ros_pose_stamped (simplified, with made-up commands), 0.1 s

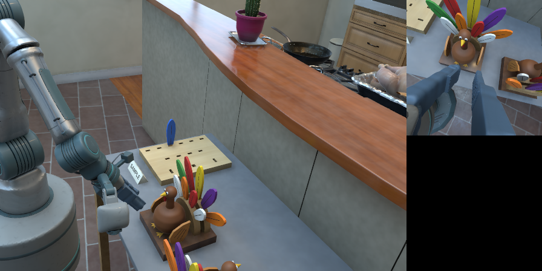R 89 -400 213, 48 -32 -82, -55 -83 1, 30. Base. Camera -542 -868 912, 78 36 -52, 47 -88 9
pose: {position: {x: 0.0894, y: -0.4001, z: 0.2133}, orientation: {x: 0.913, y: -0.273, z: 0.289, w: 0.092}}
gripper: {position: 0.0297}
base: {forward: 0.0000, left: 0.0000, turn_left: 0.000}

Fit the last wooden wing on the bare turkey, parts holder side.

finished: true
